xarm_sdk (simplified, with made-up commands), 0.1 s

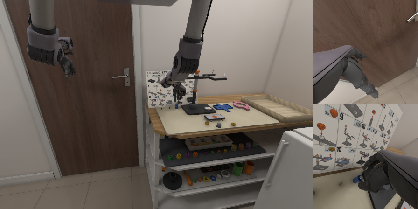R 502 -308 85, 0 0 -100, 71 -70 0, 39, tips 15 20 124, 23 74 126, 5 74 125, -11 40 66, -27 38 59. L 592 424 272, 0 0 -100, -100 0 0, 96, tips 15 12 123, 26 -105 124, 5 -106 125, -16 -106 122, -40 -102 103. Base. Camera -480 37 471, 91 -17 -38, -19 -98 1
right.set_servo_cartesian([502.2, -308.2, 85.4, -179.8, 0.0, 45.2])
right.set_gripper_position(345)
right.move_thumb(15.2, 19.9, 124.1)
right.move_index(22.9, 73.6, 125.7)
right.move_middle(5.0, 74.0, 125.1)
right.move_ring(-11.3, 39.8, 65.5)
right.move_little(-27.1, 37.8, 59.3)
left.set_servo_cartesian([592.4, 424.5, 272.2, -180.0, 0.0, -90.0])
left.set_gripper_position(850)
left.move_thumb(15.0, 12.0, 123.1)
left.move_index(25.9, -105.4, 124.4)
left.move_middle(5.0, -106.2, 125.3)
left.move_ring(-16.1, -106.4, 121.7)
left.move_little(-39.7, -102.0, 103.2)
base.move(0.0, 0.0, 0.0)

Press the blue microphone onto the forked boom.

right.set_servo_cartesian([502.2, -308.2, 73.4, -179.8, 0.0, 45.2])
right.set_gripper_position(347)
right.move_thumb(15.3, 20.5, 124.3)
right.move_index(22.4, 73.6, 125.7)
right.move_middle(5.0, 73.8, 124.9)
right.move_ring(-11.5, 39.8, 65.6)
right.move_little(-27.4, 37.9, 58.7)
base.move(-0.1, 0.0, 0.0)
